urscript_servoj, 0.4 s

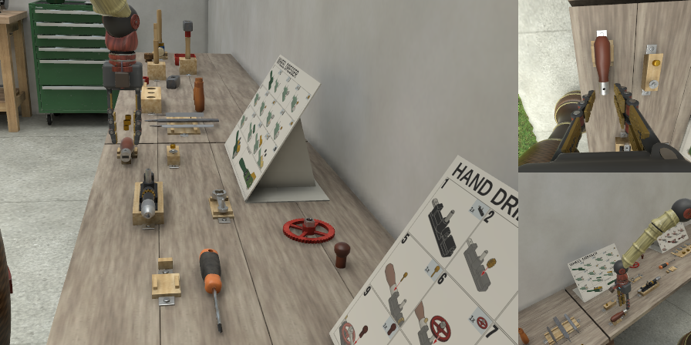R joints -39 30 27 78 0 45 149, 537 404 860, -1 -1 -100, 94 -35 0, 40. Torso joints 196. Base. Camera 133 -909 1255, 49 80 -34, 86 -51 4
servoj([-0.6721, 0.5256, 0.4739, 1.3605, -0.0012, 0.7849, 2.6012])
rq_move(178)
set_torso([0.196])
set_base([0.000, 0.000, 0.0000])

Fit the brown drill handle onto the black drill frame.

servoj([-0.6721, 0.5294, 0.4764, 1.3582, 0.0055, 0.7740, 2.5980])
set_base([0.000, 0.000, 0.0001])
